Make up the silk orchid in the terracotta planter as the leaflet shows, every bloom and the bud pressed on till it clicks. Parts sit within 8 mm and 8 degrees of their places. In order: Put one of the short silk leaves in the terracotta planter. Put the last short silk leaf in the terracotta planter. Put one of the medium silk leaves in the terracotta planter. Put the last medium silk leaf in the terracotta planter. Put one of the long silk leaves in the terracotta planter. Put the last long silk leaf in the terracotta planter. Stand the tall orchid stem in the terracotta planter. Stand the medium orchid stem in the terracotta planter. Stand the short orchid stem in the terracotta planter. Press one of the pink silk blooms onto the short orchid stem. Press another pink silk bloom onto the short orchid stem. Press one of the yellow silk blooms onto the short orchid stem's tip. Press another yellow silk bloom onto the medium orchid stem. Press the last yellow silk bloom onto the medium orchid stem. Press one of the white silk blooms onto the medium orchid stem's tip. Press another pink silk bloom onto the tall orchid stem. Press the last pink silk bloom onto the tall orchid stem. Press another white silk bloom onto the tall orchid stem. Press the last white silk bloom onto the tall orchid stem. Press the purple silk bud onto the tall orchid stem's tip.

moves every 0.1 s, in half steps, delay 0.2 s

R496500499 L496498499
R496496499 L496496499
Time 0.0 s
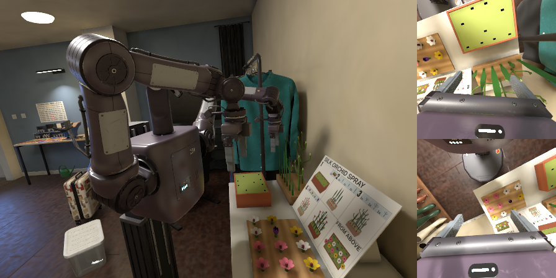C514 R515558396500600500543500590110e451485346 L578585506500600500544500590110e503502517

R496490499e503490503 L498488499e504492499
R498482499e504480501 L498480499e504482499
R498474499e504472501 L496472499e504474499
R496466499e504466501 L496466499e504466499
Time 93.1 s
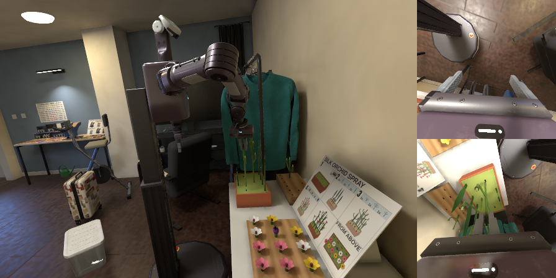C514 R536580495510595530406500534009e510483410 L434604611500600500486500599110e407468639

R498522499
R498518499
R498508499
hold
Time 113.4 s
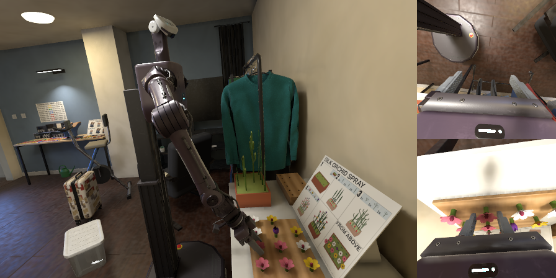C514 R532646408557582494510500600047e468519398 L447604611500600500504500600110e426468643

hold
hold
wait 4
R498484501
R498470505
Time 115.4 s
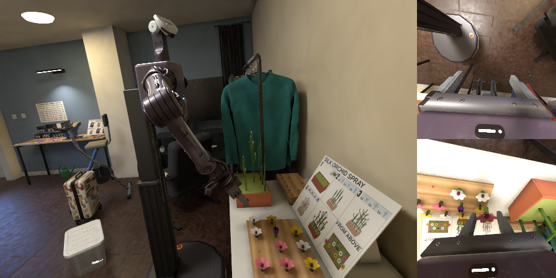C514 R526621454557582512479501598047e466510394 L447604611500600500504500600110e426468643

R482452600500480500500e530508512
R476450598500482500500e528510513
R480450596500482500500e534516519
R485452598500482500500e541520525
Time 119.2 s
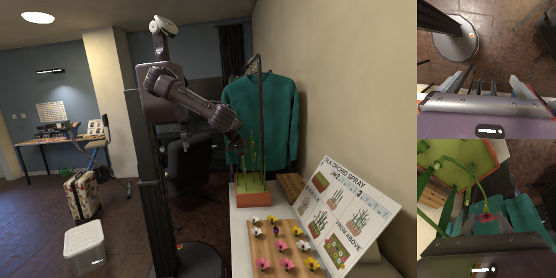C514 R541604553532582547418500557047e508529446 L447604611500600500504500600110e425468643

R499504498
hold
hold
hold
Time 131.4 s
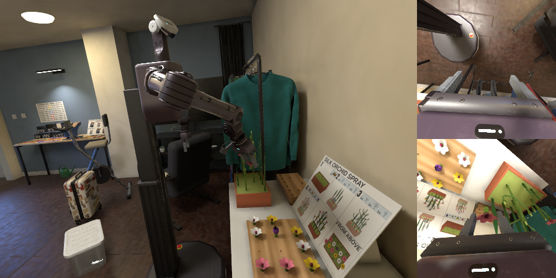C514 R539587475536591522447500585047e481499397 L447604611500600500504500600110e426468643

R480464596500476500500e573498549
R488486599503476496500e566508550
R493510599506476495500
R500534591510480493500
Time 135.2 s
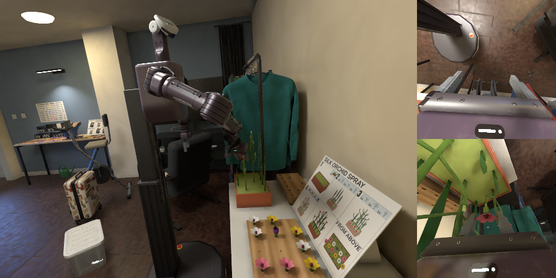C514 R538603526533582547418500557047e503518422 L447604611500600500504500600110e426468643

R497504499
R497504499
R499504498
hold
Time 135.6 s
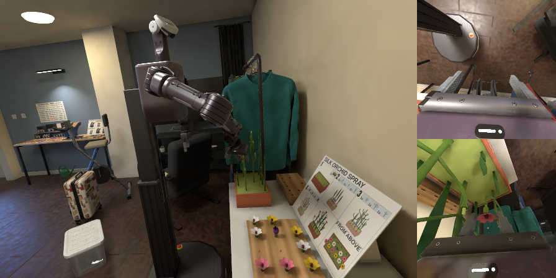C514 R538605526533582547418500557047e503518423 L447604611500600500504500600110e426468643

R497500499
hold
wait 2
R498506496
R497512495
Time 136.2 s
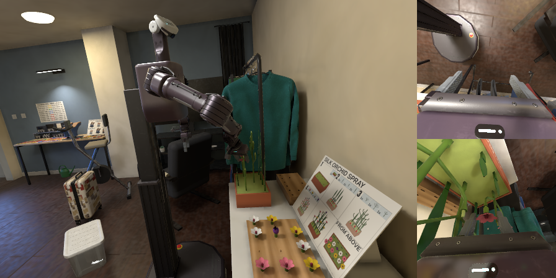C514 R538605526533582547418500557047e503519423 L447604611500600500504500600110e426468643

R497516493
R497518493
R497522493
R497526495
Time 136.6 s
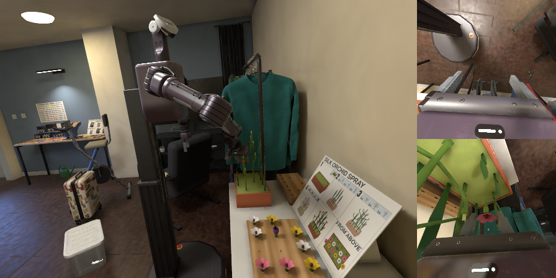C514 R538607525533582547418501557047e502519422 L447604611500600500504500600110e426468643

hold
R496522497
R497514499e508498507
R496502502
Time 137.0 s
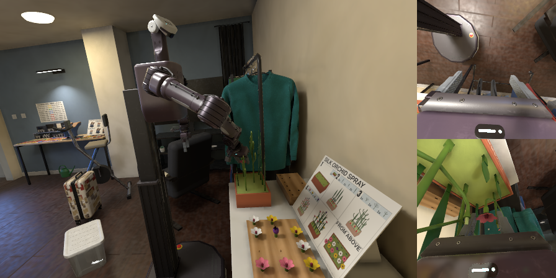C514 R538607524534581548418500557047e501520422 L447604611500600500504500600110e426468644

R497494504
R497488504
hold
R496494497
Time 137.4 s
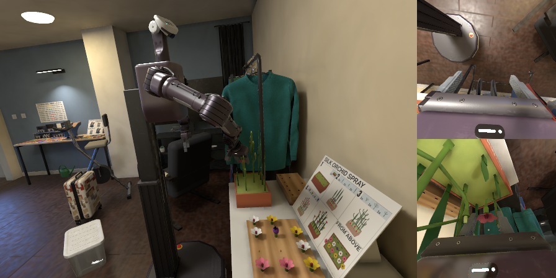C514 R538606525533582547418500557047e503518423 L448604611500600500504500600110e425468643

R496496497
hold
hold
hold
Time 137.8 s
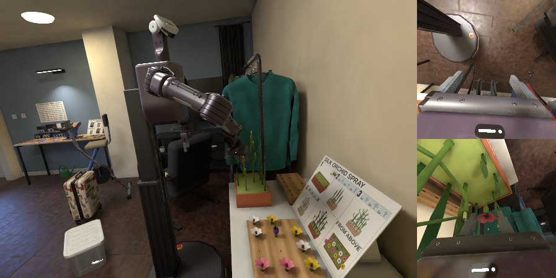C514 R538605525533582547418501557047e503518422 L447604611500600500504500600110e425468643

R499502498
R499506498
R496506497
R496504497502500499510
R499502498502500499508
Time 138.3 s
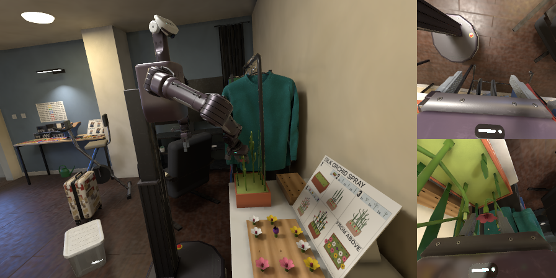C514 R538607525533582547418500557047e502519423 L447604611500600500504500600110e425468643

hold
hold
hold
hold
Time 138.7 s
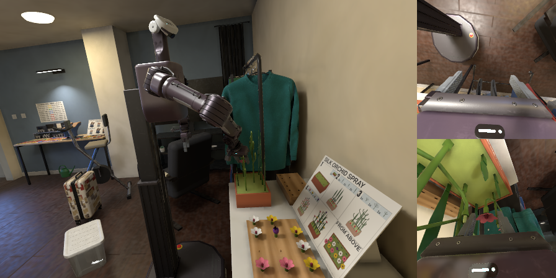C514 R538607525533582547418500557057e502519423 L447604611500600500504500600110e425468643

hold
hold
R489480487
R484462477
R480442463498500501500
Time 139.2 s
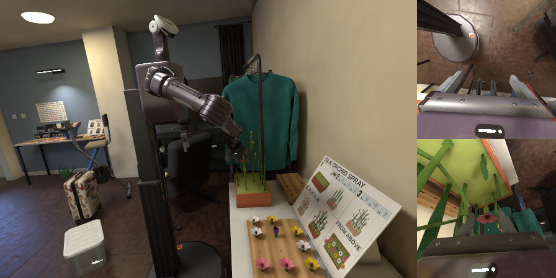C514 R538605524533582547418500557055e502518421 L448604611500600500504500600110e425468643

R477426453496502502500e483454455
R483418442495506504500e478446451
R489422432494510505503e474446455
R496438424492516506500e470452457
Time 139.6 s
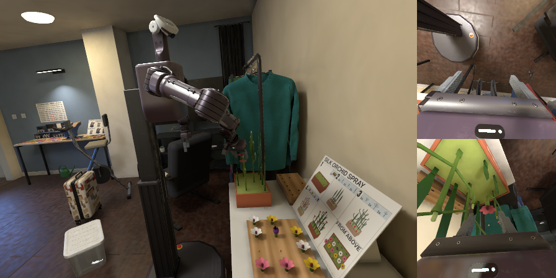C514 R534593516533583546418500558055e497509411 L447604611500600500504500600110e426468643

R498460419493520508500e464464462
R493494412495524507500e451478459
R489524410495528504500
R486548411496528502500
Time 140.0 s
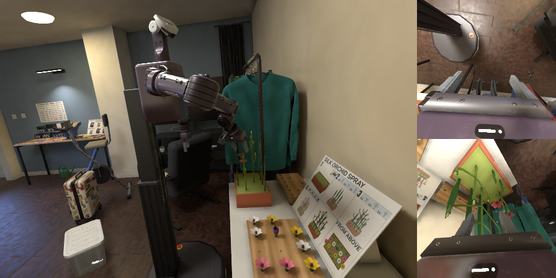C514 R533581499534586537427500568058e488501401 L448604611500600500504500600110e426468643

R481564416500528500500
R483574419502528499500
R487576422501530497500
R493576426500532496500
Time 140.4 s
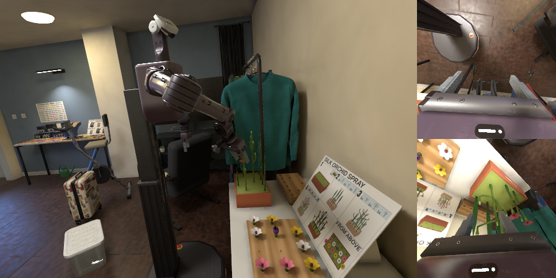C514 R530593480540588528443500582058e474502395 L447604611500600500504500600110e425468643

R502572430502534495500
R514564438502536495500e500518504
R525556446502536495500e513520509
R536550451503536492500e520526515
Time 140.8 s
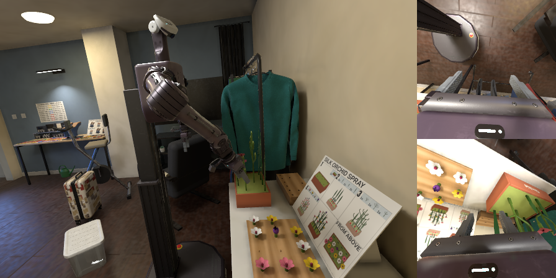C514 R531612462549586516469500595058e469506394 L447604611500600500504500600110e426468643

R542554453501536493500
R546562453499534494500
R549570454499532494500
R545568465500524496500
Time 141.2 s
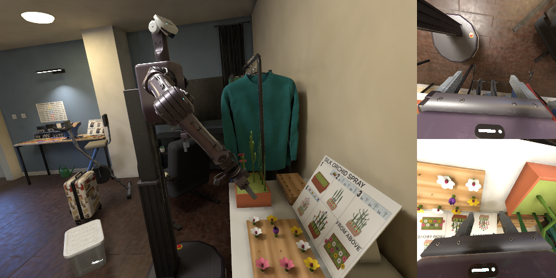C514 R539623453555584504493500600058e475514398 L448604611500600500504500600110e425468643

R537560475501514497500
R526542485501508497500
R515526495
R506512499
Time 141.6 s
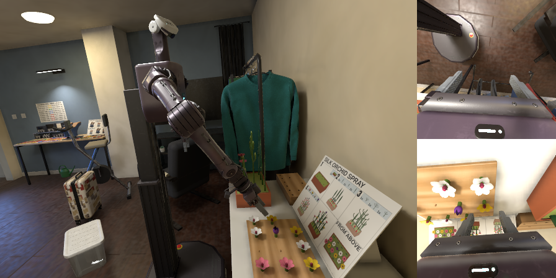C514 R549637445557582495509500600058e480523405 L448604611500600500504500600110e425468643

hold
hold
hold
hold
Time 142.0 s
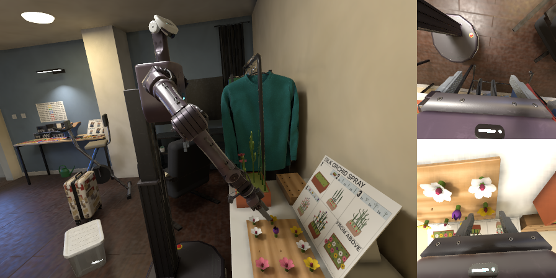C514 R550640445557582495510500600058e480524406 L447604611500600500504500600110e425468643

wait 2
R505508497
R512518497e517508516
R516524497
R519524498
R513520498
